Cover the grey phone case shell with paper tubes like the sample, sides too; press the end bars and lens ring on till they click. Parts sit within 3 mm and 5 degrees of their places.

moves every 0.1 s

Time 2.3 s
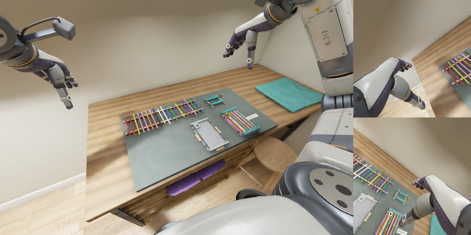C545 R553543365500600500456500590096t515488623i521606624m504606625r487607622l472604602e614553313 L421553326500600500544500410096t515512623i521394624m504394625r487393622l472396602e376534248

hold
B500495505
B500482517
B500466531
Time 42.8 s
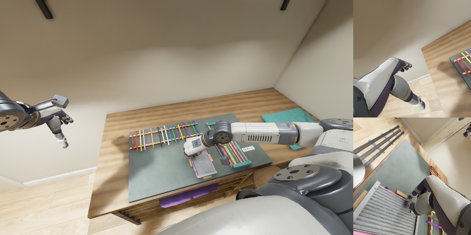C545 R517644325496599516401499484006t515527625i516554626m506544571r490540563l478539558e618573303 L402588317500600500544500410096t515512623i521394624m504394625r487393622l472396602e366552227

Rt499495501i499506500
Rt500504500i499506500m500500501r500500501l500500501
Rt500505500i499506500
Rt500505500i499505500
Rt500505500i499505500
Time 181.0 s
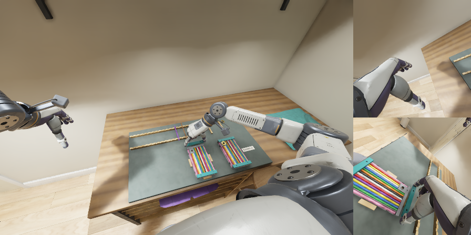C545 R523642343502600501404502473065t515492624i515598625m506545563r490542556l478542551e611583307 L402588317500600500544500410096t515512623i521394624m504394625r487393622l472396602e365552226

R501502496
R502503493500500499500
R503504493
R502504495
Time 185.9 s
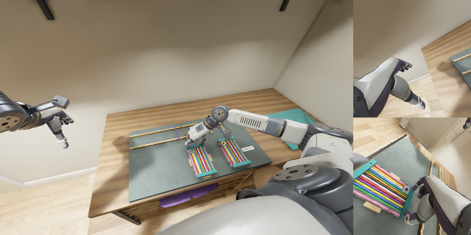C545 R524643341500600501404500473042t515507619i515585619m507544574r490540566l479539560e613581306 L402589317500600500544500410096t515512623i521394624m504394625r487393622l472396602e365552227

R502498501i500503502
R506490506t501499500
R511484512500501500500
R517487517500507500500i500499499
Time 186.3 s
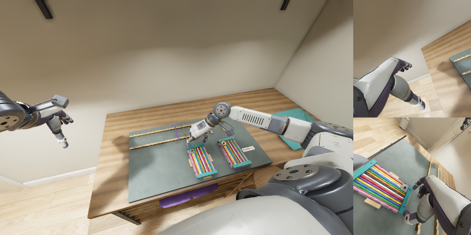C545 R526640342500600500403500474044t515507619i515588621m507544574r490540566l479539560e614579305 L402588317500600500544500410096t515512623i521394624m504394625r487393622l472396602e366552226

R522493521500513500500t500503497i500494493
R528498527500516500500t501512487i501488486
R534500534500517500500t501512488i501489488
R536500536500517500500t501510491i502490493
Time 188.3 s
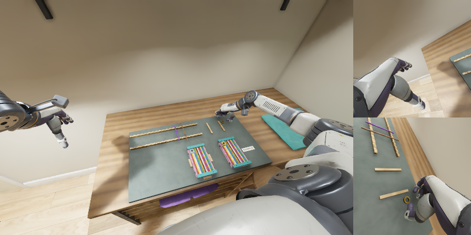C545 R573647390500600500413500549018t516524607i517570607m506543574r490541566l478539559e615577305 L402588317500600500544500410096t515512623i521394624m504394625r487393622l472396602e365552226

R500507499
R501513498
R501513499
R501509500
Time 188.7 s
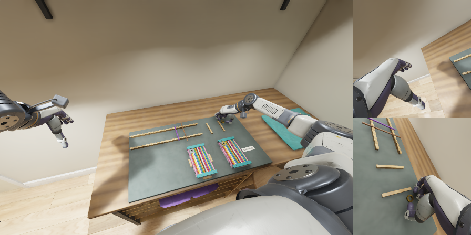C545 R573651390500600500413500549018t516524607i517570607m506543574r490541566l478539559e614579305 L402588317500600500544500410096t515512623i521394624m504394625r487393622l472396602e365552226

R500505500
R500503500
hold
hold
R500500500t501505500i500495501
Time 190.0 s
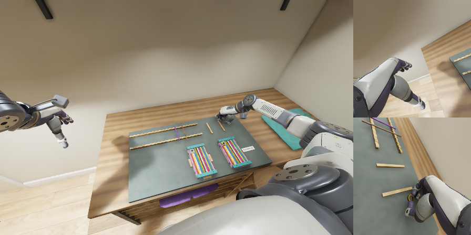C545 R573652390500600500413500549008t517529607i518560609m506543574r490540566l478539559e614580305 L402588317500600500544500410096t515512623i521394624m504394625r487393622l472396602e366552227

hold
Rt501505498i501496498m500500497r500500497l501501497
Rt501503499i501495498m500500497r500500497
Ri501494498m500500497l500500498
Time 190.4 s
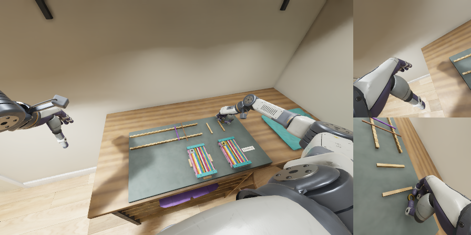C545 R573652390500600500413500549007t518531606i518561608m506543571r490541563l479540556e614580305 L402588317500600500544500410096t515512623i521394624m504394625r487393622l472396602e365552226

Rt500502499m500500497r500500497l500500498
Rm500500497r500500497l500500498
R500499500
R499491500m500500497r500501498l500501498
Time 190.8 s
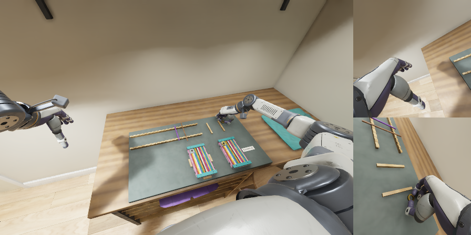C545 R573652390500600500413500549006t518531607i518561608m506543567r490540559l479540554e614580305 L402588317500600500544500410096t515512623i521394624m504394625r487393622l472396602e365552226

R498482498
R490474491500498500500
R481473482500495500500m500501499r499501499
R473482474500490500500
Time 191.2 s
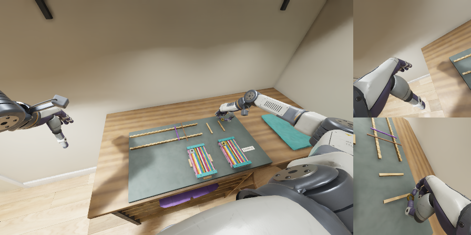C545 R569643386500600500411500547007t518531607i518561608m506544565r490541558l479541553e617573303 L402588317500600500544500410096t515512623i521394624m504394625r487393622l472396602e365552226

R468493470500485500500
R464499466499483500500
R461500463499482500500
R459500461500483501500
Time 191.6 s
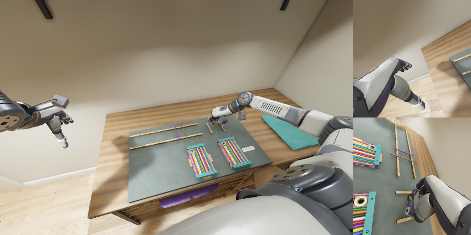C545 R556640374501600500404501528007t518531607i518561608m506544564r490542558l478541553e619571302 L402588317500600500544500410096t515512623i521394624m504394625r487393622l472396602e365552226

R458500461500483501500e498502502
R459500462499483500500
R459500462499483500500
R459501461500483501500
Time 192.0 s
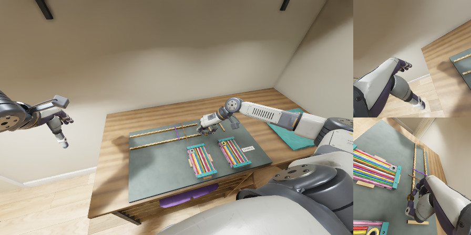C545 R537641355501600500400501500007t518531607i518561608m506544564r490542558l478541553e618573303 L402589317500600500544500410096t515512623i521394624m504394625r487393622l472396602e365552226

R460500463500484501500
R465500467499484500500
R472502474499485500500
R480506481500491500500
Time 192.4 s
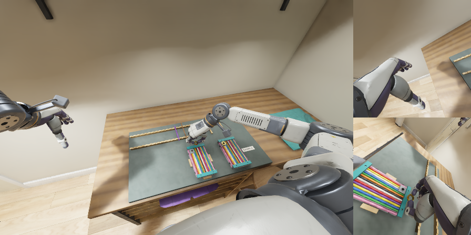C545 R524641342500600500402500479007t518531607i518561608m506544564r490542558l478541553e613581306 L402589317500600500544500410096t515512623i521394624m504394625r487393622l472396602e365552227

R485508487
R493506493
hold
hold
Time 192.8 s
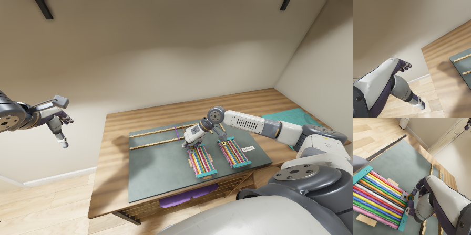C545 R518643337500600500403500474007t518531607i518561608m506544564r490542558l478541553e611584306 L402589317500600500544500410096t515512623i521394624m504394625r487393622l472396602e365552226

Rt499503498
R500501500500499499500
R499504497501499495500
R498506494502500491500
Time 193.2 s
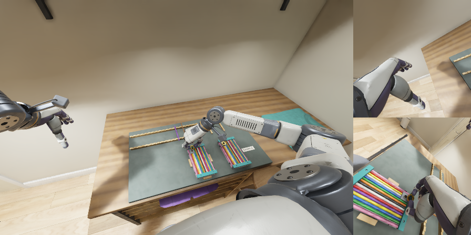C545 R518644336503600501404503473007t518531607i518561608m506544564r490542558l478541553e610585307 L402589317500600500544500410096t515512623i521394624m504394625r487393622l472396602e365552226

R499506494502501492500
R501505496
R501505497
R501504499
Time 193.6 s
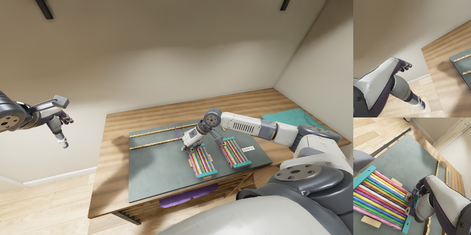C545 R519646334510599503404510474007t518531607i518561608m506544564r490542558l478541553e609586307 L402589317500600500544500410096t515512623i521394624m504394625r487393622l472396602e366552226

R500504500
R500503500
hold
hold
R500502500t500509495i502489495m500500501r500500501
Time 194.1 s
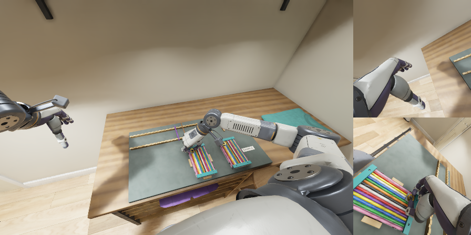C545 R519647334510599503404510474007t518531607i518561608m506544564r490542558l478541553e609586307 L402589317500600500544500410096t515512623i521394624m504394625r487393622l472396602e365552226

R500503500t501517490i504482490
R500505500t502523485i505477484r500501500
R500508500m500500499r500501498l500501499
R500511500
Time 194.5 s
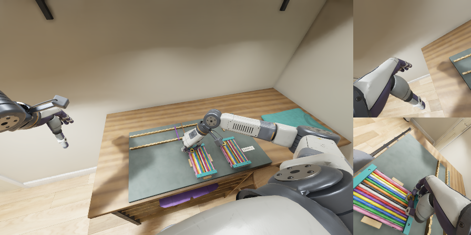C545 R519648335510599503404510474007t518531607i518561608m506544565r490543558l478541552e609586307 L402588317500600500544500410096t515512623i521394624m504394625r487393622l472396602e365552227

R500514500m500501498
R500515500t503523486l500500499
R500516500
hold
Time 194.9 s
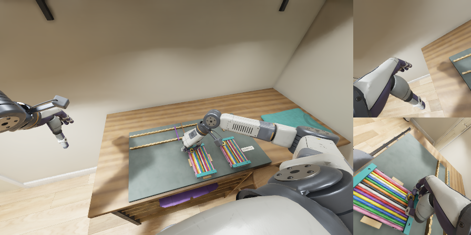C545 R518648336509600504404510474008t518531606i518561608m506545563r490543557l478542551e608587308 L402588317500600500544500410096t515512623i521394624m504394625r487393622l472396602e365552227

hold
hold
hold
R501512499
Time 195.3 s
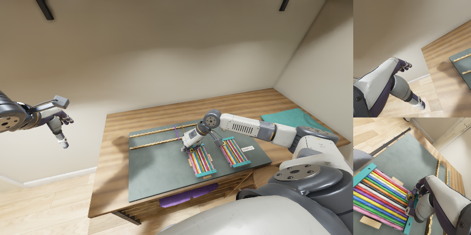C545 R518648336509600504404510474008t519531606i518561607m506545563r490543556l478542551e608587308 L402588317500600500544500410096t515512623i521394624m504394625r487393622l472396602e365552227

R501508499
R500505499
R500503499t501518491i503481490
R500502499t500506497i501493497
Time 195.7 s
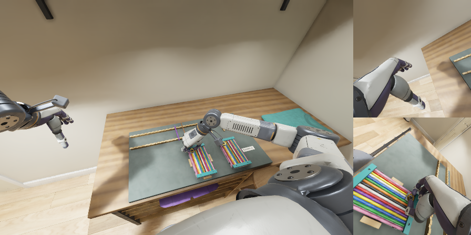C545 R519648335510599503404510474007t519531607i518561608m506545563r490543556l478542551e609586307 L402588317500600500544500410096t515512623i521394624m504394625r487393622l472396602e365552227

Rt500499499i500501499
Rt500496500i499503499
Rt500494500i500505500
Rt499493502i499508500m500499505r500499502l501498504
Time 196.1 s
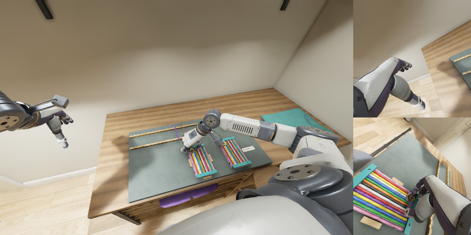C545 R519648334510599503404510474012t518528606i518563607m506545563r490543556l478542551e609587307 L402588317500600500544500410096t515512623i521394624m504394625r487393622l472396602e365552226

Rt499497500m500500506r500498507l500499503
Ri499503500m500500506r500498506l501498506
Rm500500506r500499503
R500499500t500501500r500500502l500500503
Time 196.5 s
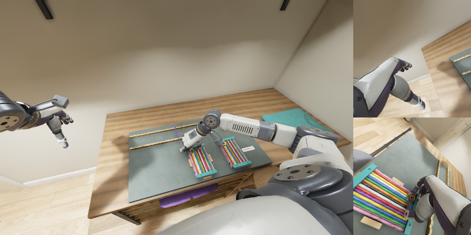C545 R519648334510599503404510474018t517524606i517569608m506545570r490540563l479539557e609587307 L402588317500600500544500410096t515512623i521394624m504394625r487393622l472396602e365552226

R500496500m500499504r500500502l500500502
R500488500
R501479501t499494500i499506500r500500502
R506467505t498488503i498511503r500500502l501500501
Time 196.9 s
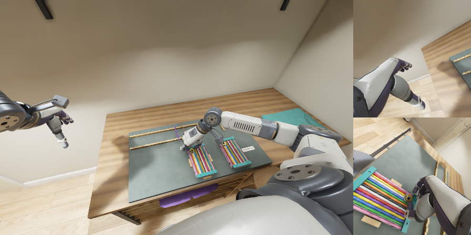C545 R519645334510599503404510474017t517525607i517569608m506544574r490540564l478539558e609585307 L402588317500600500544500410096t515512623i521394624m504394625r487393622l472396602e365552226

R512460511
R520462519
R527469526
R532475531
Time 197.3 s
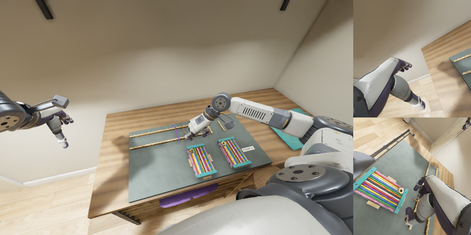C545 R525629341510599503404510474033t516513610i515580611m506544574r490540566l479539559e613576308 L402589317500600500544500410096t515512623i521394624m504394625r487393622l472396602e366552227

R534478533
R534479533
R531481530
R524486523
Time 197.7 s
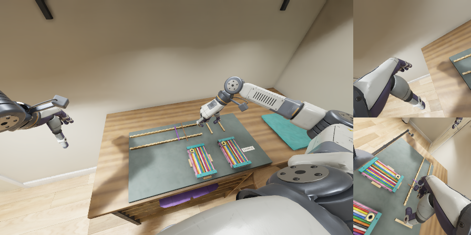C545 R540619356510600503404510474034t516513610i515580611m506544574r490540566l479539559e615570307 L402588317500600500544500410096t515512623i521394624m504394625r487393622l472396602e365552226

R516490515
R508496507
hold
R500500500
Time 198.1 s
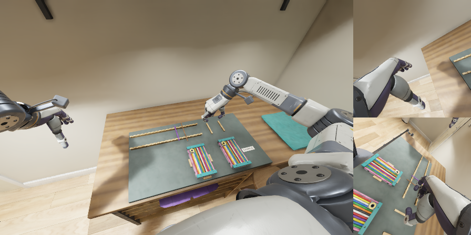C545 R545616360510599503404510474034t516513610i515580611m506544574r490540566l479539559e615570307 L402589317500600500544500410096t515512623i521394624m504394625r487393622l472396602e365552226

hold
hold
hold
hold
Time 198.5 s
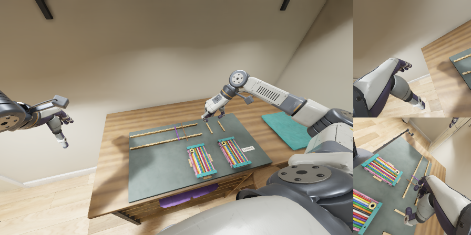C545 R545616360510599503404510474034t516513610i515580611m506544574r490540566l479539559e615570308 L402589317500600500544500410096t515512623i521394624m504394625r487393622l472396602e365552226

hold
hold
hold
hold
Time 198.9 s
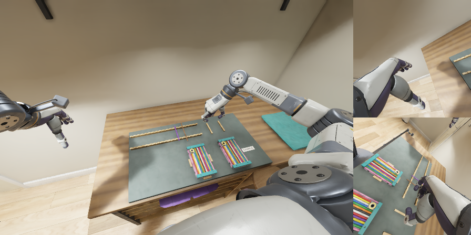C545 R545616360510599503404510474034t516513610i515580611m506544574r490540566l479539559e615570308 L402589317500600500544500410096t515512623i521394624m504394625r487393622l472396602e365552226

done
